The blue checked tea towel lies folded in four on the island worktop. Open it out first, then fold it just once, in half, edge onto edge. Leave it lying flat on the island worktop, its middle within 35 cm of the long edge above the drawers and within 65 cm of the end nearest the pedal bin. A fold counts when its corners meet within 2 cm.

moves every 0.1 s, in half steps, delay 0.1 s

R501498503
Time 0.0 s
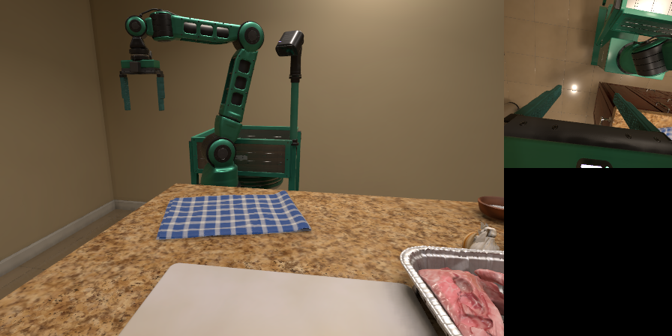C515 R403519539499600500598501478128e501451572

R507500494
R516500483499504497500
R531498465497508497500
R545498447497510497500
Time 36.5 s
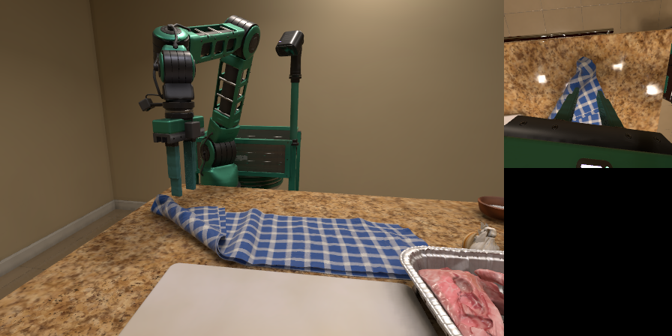C515 R462560423500600500555500584044e494458514

R534502507500566500500e493506484
R534500507498568499500e493506484
R532498506497562501500
R527500507499556502500
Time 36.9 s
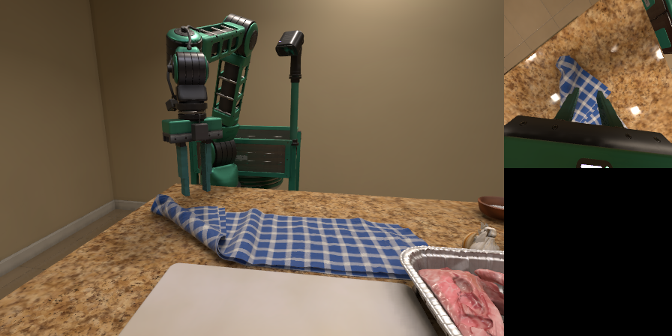C515 R469561424500600500588500547044e493456518

R521498506500540500500
R513498505500526500500
R507498505500512500500
hold
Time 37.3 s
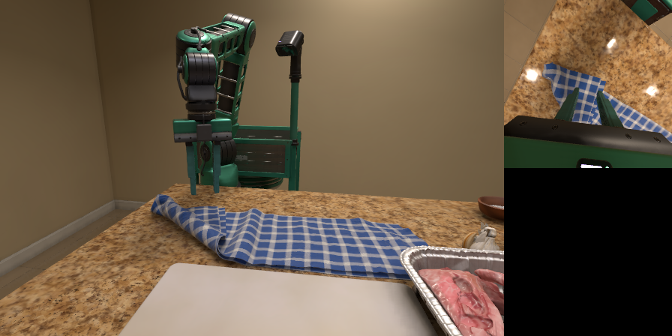C515 R473561424500600500598500522044e492455519

hold
hold
R497508507500494500500
R491520511500488500500
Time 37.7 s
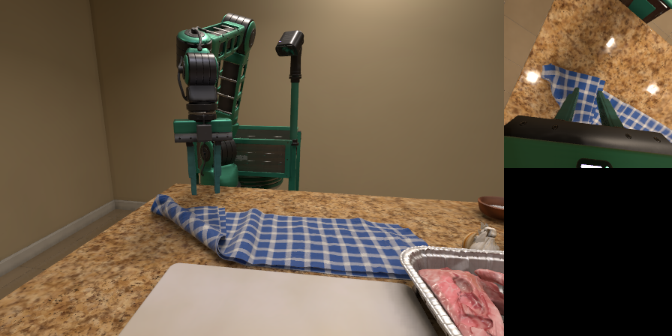C515 R473562424500600500597500523044e492455519

R488532514499486502500
R490538513497488501500
R496534509498492499500
R498524506
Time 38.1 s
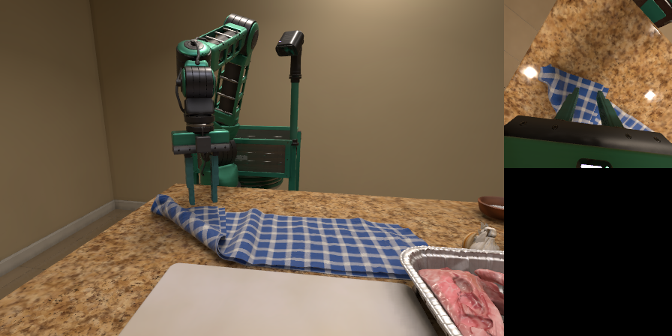C515 R471570426501600500595500531044e494456518

R500518504
R501514503499500502500
R501512503
R502510505
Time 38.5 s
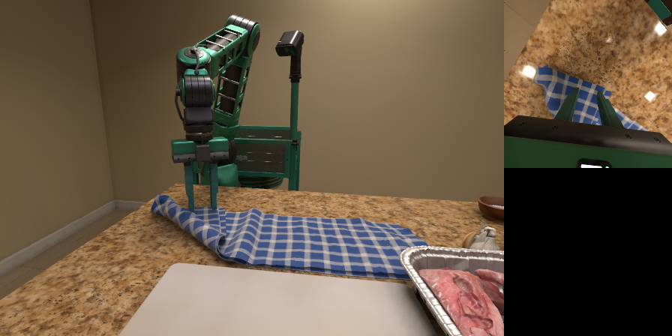C515 R471574426500600500595500532044e496457516

R500504504
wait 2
R500504504500500500490
R500504506500500500490
R500504506500500500490
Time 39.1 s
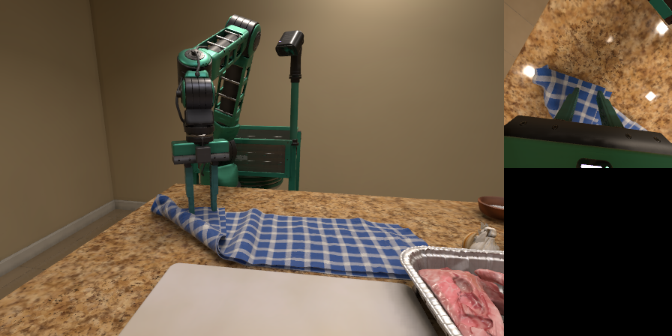C515 R470574426500600499595500532037e496457516

R501504507500500500490
R502504505502500501490
R502504505502500501490
R502504505500500500490
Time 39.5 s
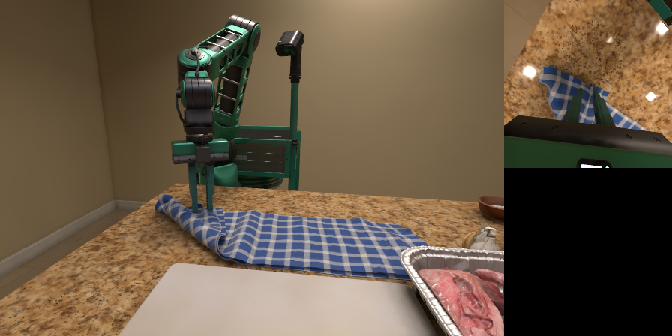C515 R470574427500600500595500532025e496457516

R502504505500500500490
R502504505500500500492
R502504505500500500492
hold
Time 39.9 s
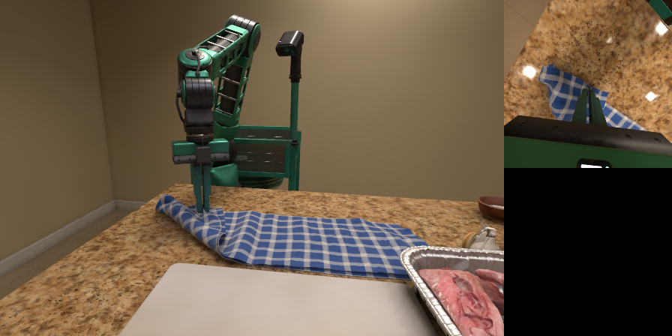C515 R470574427500600499595500532006e496457517

R500504504500500500495
hold
hold
R500504504502500501500
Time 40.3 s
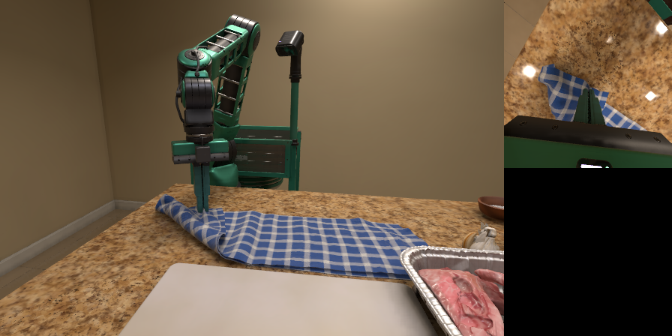C515 R470574427500600499595500532002e495457517

hold
hold
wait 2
R496490500
R490472494
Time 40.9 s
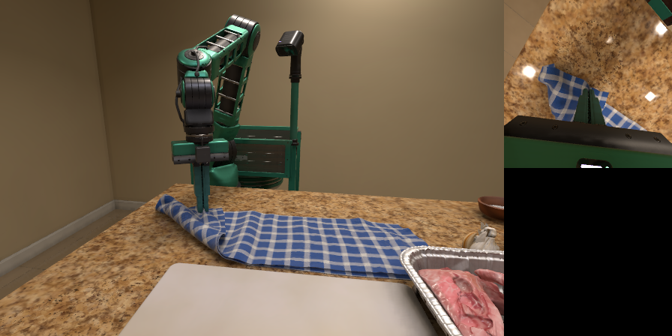C515 R470573427500600500595500532002e495457516

R481450484
R472430474500498500500
R460424465500494500500
R453426457498488499500
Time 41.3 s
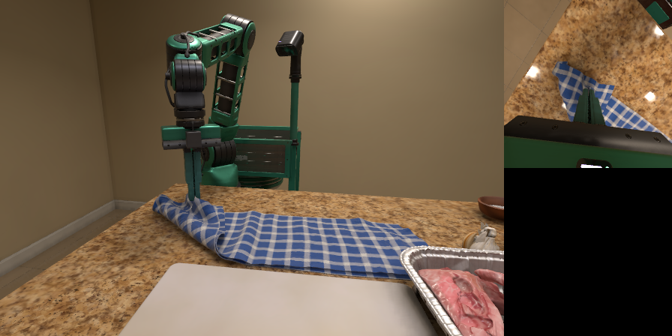C515 R464560421500600500594500534002e490456514

R447430455500486500500
R443436453500484500500
R437454449500482500500
R432476445498480499500
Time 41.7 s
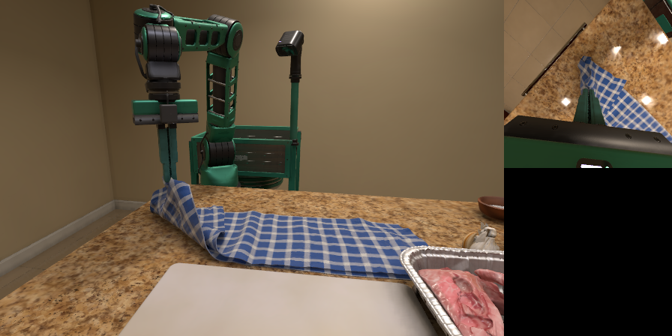C515 R451547410500600500590500544002e477460504

R434516443498478499500
R438550449498480499500
R440570450500482500500e450576398
R445568454500486500500e452578405
